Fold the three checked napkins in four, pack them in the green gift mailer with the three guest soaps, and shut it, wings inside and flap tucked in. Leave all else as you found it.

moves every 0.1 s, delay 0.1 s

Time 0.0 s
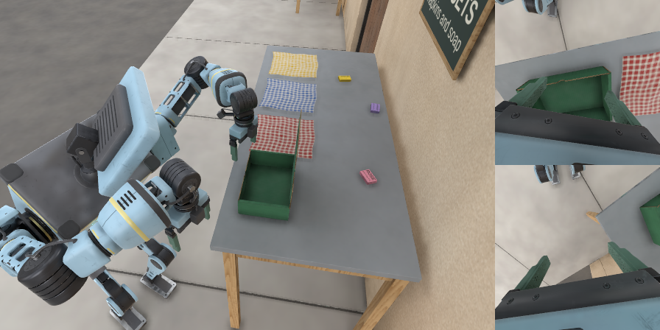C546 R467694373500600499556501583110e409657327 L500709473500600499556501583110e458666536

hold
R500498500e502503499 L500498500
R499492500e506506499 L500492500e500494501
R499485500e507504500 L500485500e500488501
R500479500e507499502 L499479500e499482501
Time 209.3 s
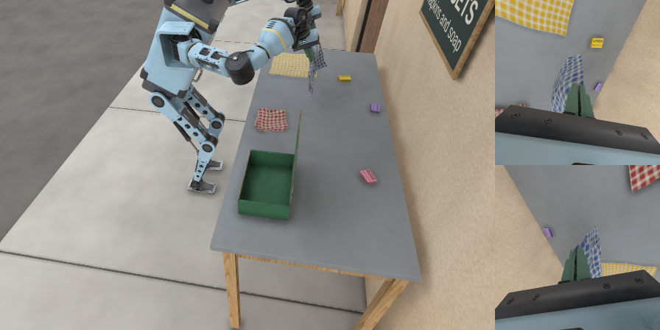C546 R576682587544589507412542521002e497662537 L586680646541590486590458488002e532642723

R493516501499500501500 L492516501
R492513501 L492512501501500500500
R491510502499500500500 L491510502
R489509502499500501500 L489509502500500501500
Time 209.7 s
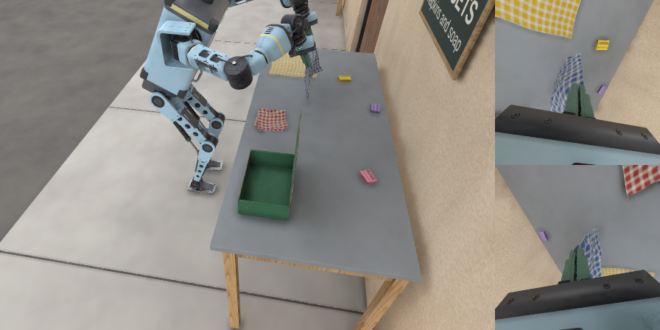C546 R572688587544590506411542521002e495666535 L582687646541590487590458488002e533646725

R488507502 L488508502500500502500e499500506
R487506502500500502500 L487506502501500502500e499499504
R485505502 L485504503501501502500e499499506
R484504503501500501500 L484504503e499499507
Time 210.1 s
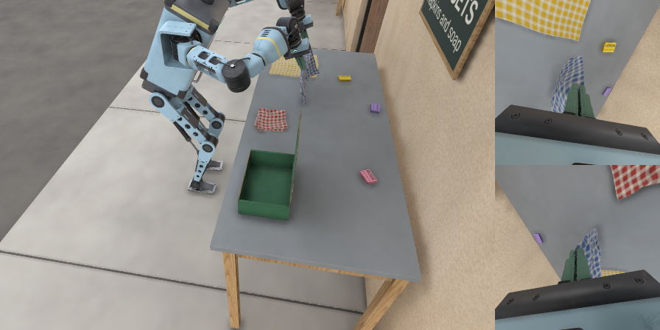C546 R567692588542591506411540521002e493668533 L577690647539591487591460487002e532646728

R483505503501500502500 L483505502500500502500e499500506
R484506503 L483506502e499500505
R484506503500499501500 L485505503500500502500
R484507503500499502500 L485506503500500502500
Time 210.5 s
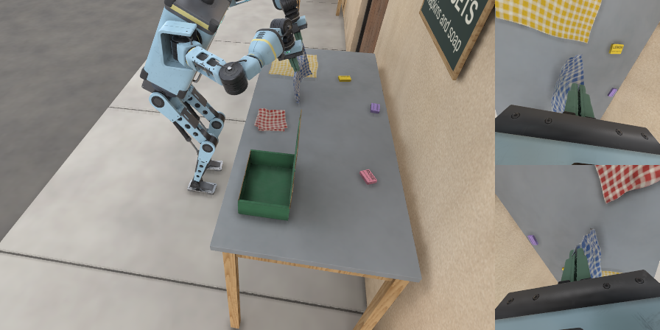C546 R559694589540591506410538521002e490669531 L569692648536592487592462487002e532646730

R485508502500500503500 L484508502500500503500
R485509502500500503500 L484510502501500503500
R485510503501499503500e494501495 L485511503501500503500
R485511503501499503500 L485511503501501503500
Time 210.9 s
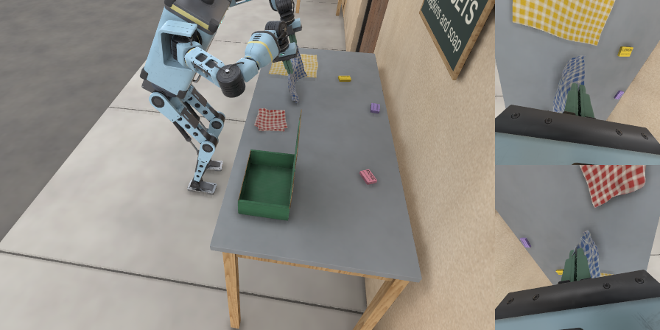C546 R552698590536593507408534520002e488670529 L562696649533594488593466487002e532647732

R485511502500500503500 L484511503500501503500
R484512503500500503500 L484511502500500503500
R484511503501499503500 L485510502501500503500
R485510502501499503500 L485510503501500503500
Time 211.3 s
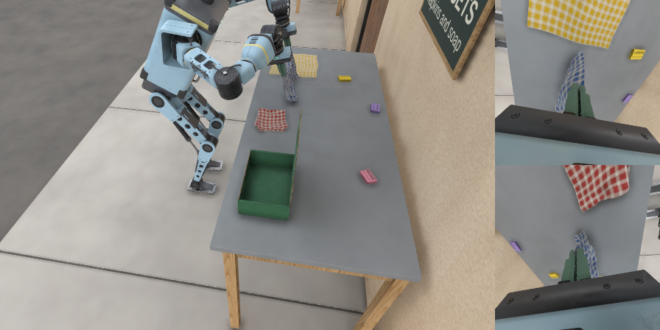C546 R546703592532594508407530520002e486672527 L556701651529595488594470486002e532649734

R485509502500500503500 L485510503500500503500
R485509503500500503500 L485509503500500503500
R486508503501500504500 L485507502501500504500e500501501
R486507503501499504500 L485506502501501504500e500500499
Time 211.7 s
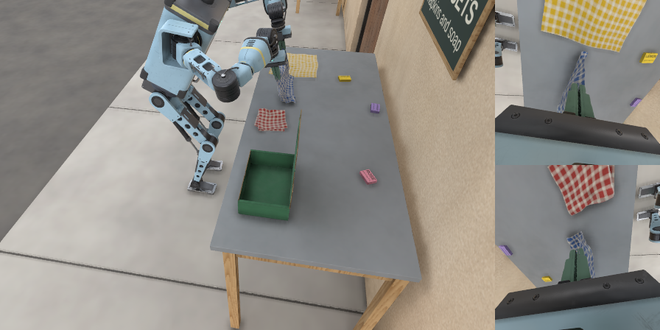C546 R539707593528596509405526520002e484674525 L549705652524596489596474486002e532651736

R485507502501499504500 L485507502501501504500e501502501
R485507502501499504500 L486507503501500504500e501503501
R486506503500499504500 L486506503501500504500e501502501
R486505503500500505500 L486505502500500504500e500502501
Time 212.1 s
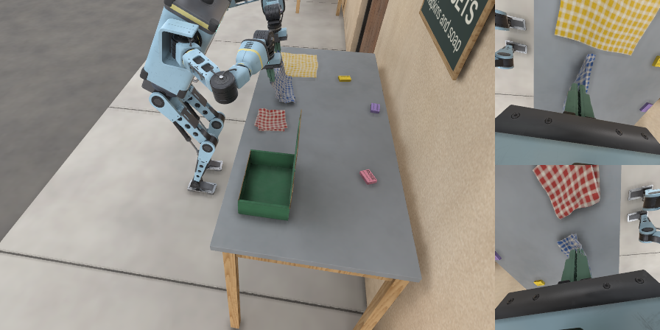C546 R532710594522597510404520519002e482675524 L543708653518598490597480485002e532652736

R486505503501500505500 L486505502500500505500e500502501
R486505502501499504500 L486505502501501505500
R486504502501499504500 L486504502501501504500
R488503502501500504500 L487503502501500503500
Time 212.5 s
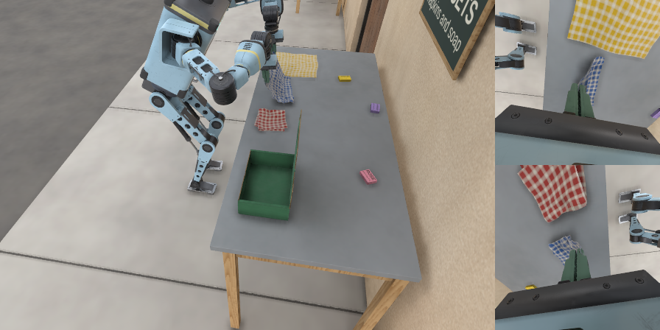C546 R526712595516598511403513518002e481675523 L536710654511599491598487484002e532653736

R489503502500500504500 L489503502501500503500
R492502501500499502500 L492502501500500503500
R496501501500499501500 L496501501
hold
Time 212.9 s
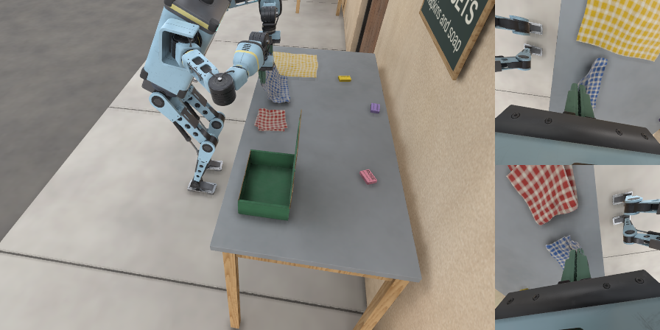C546 R522713595512599512402509518002e480676523 L532711655508599492598491484002e532654737

L500500500
R500500500
hold
L499500500
R500501500 L498501501
R500503501 L497503501
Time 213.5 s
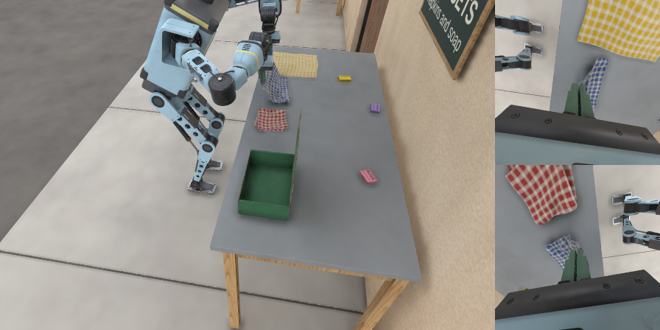C546 R522713596511599512402509518002e480676523 L532711655507599492598491484002e532654737

R500505502501500501500 L495505503500500501500
R500507503 L494507504
R501509503500500501500 L494509505500500501500
R501510504500500502500 L495510505501500501500
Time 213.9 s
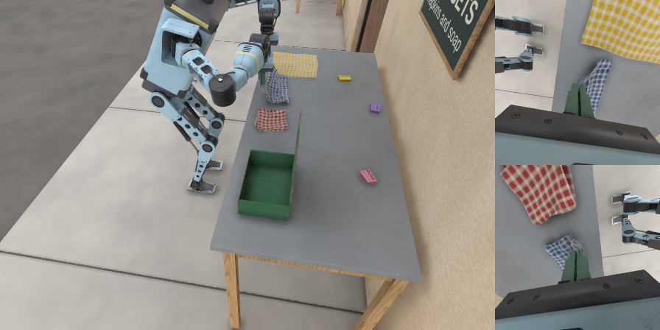C546 R522716596510599513402508518002e480677523 L529714656507599492598492484002e532655738

R501510504 L496510504501500502500
R501510503500500501500 L498510503
R501509503500499502500 L500509504500501502500
R503508504501499504500 L502509504500501504500
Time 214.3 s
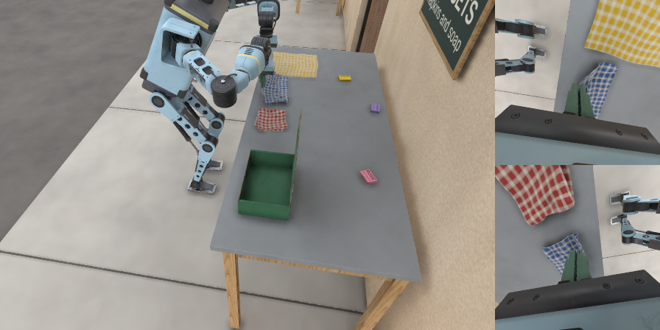C546 R522720598508599513402506517002e481679524 L528718658504600492599495484002e532658739

R508508503501499506500 L507509503501500506500
R514509501501499506500 L513509502501500506500
R519508501502499507500 L517508501501501506500
R522508500501500507500 L520508501501500507500
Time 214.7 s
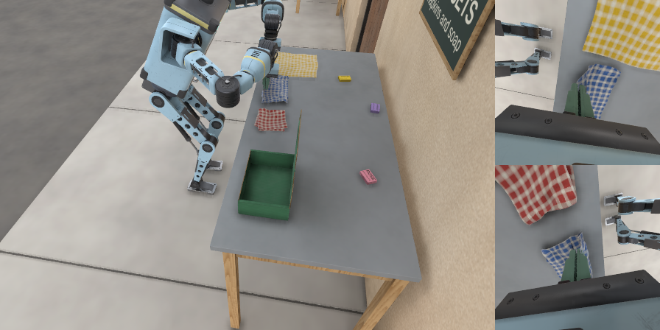C546 R527724599499599514401497516002e485682527 L532722659496600493599503483002e532661740

R523508500501499506500 L522508500501500507500e502504494
R523508499501499506500e514500512 L522509500501501506500
R521508499501499506500 L519509499502501506500
R519508499501499505500 L516509500502500506500
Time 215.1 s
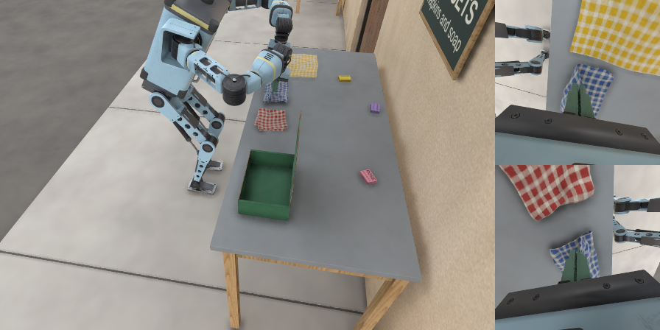C546 R537727599489598516402486515002e491683533 L541726659485599495597514482002e533664738

R516509499501499505500 L515509500501500505500
R514510499501500505500 L513510499500500504500
R514511499501500504500 L512511499500500504500
R513511499501499504500 L512511499501501504500
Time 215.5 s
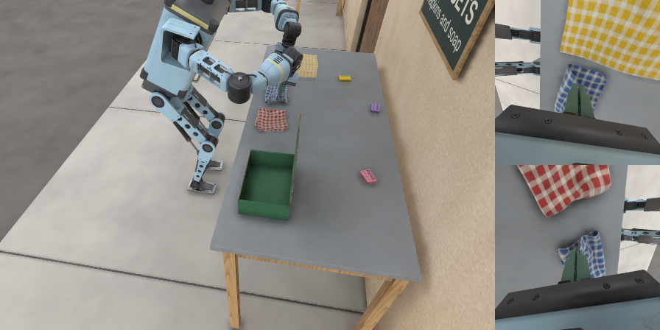C546 R544732598481597517403478513002e496684538 L548730659477597496596522483002e534668734

R512512499501499504500 L512512499501501504500
R512512499500500504500 L511513500501500503500
R512512499500500504500 L510513500501500503500
R511512499501499504500 L509513500501500504500
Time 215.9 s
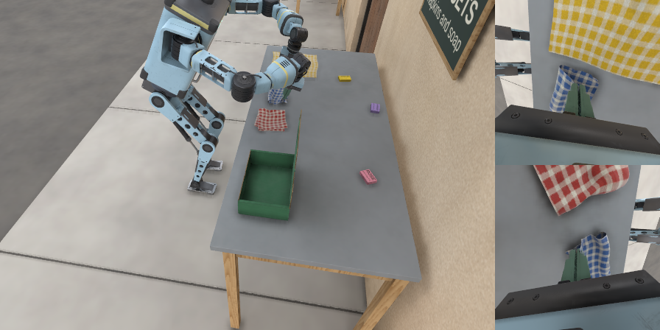C546 R549737598474595518405472512002e499686544 L553735658471596498594528482002e535672729

R509512499501499503500 L508512499501500504500
R507511499500500503500 L506510499501500503500
R504508499500500502500 L504507499500500502500
R502504499 L503504500500500501500
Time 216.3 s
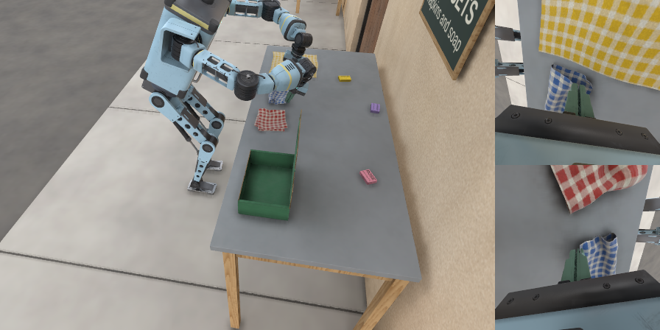C546 R553742598469593518406467511002e503688549 L556740658466594499593533482002e535676724

R501502500500500501500 L501502500
R501501500
hold
hold
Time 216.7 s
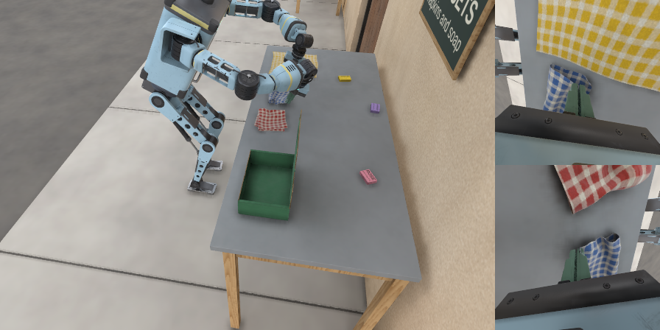C546 R554743598468593518407466511002e503689551 L557741658465594499592534482002e535677723

R501500500 L504501502
R502501499 L508501504
L508501504
R501501499500500500510 L506501503500500500509
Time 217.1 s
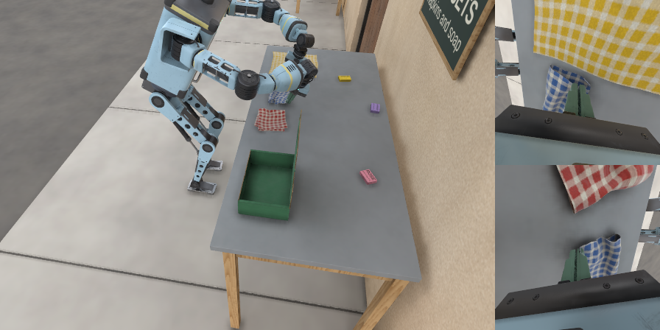C546 R554743598468593519407466511002e503689551 L559741659465594499592534482002e535677723

R500500499500500500509 L504501502
R500499499500500500516 L502500501500500500517
L501499500
R500498500500500500503 L501497500500500500503
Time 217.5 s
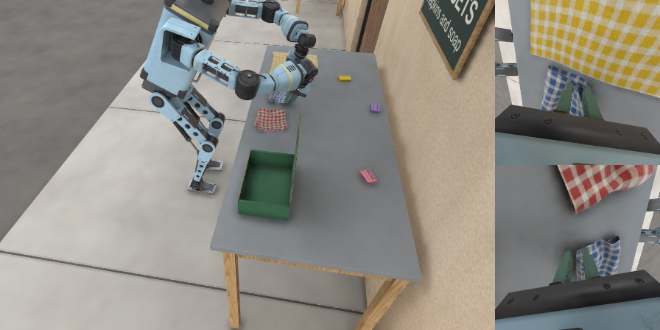C546 R554743597469593519407466511020e503689551 L560741659465594499592534482020e535677722

R501494500 L502494500e501493498
R503490498500500500504 L503490500500500500504
R504485497 L504485501
R504482496500500500503 L505482502500500500503
